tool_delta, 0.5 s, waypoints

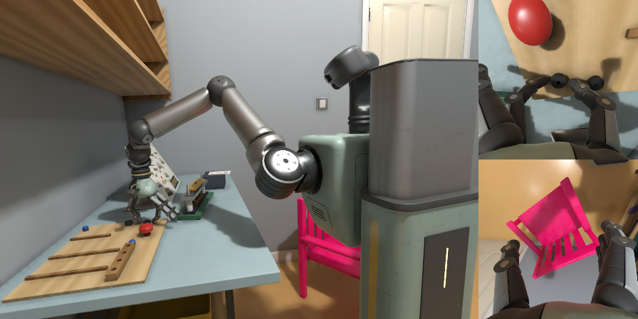R 626 204 1188, 0 100 0, -96 0 -27, 126, tips 0 -75 145, 23 74 147, 0 74 147, -23 74 147. L -334 310 780, 0 100 0, -100 0 6, 32, tips 0 26 145, 23 -102 129, 0 -24 147, -23 -103 129. Base. Camera 338, -1 15 99, 100 6 0

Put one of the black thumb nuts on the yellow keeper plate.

R500500500500500500500 L500500502499499500489t500495500i500500500m500506500r500500501 B500500500
